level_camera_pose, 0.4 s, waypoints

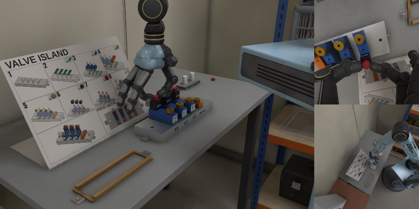R -10 359 901, 0 100 0, -84 0 -54, 14, tips 0 -21 158, 30 105 171, 0 16 160, -30 106 170. Base. Camera 460, 0 39 92, 100 1 0
R498590475500600500416500446014t500500500i500500500m500500500r500500500 B500500500

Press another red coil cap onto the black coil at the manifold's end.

R497591475500600500416500446000t500503499m500494498
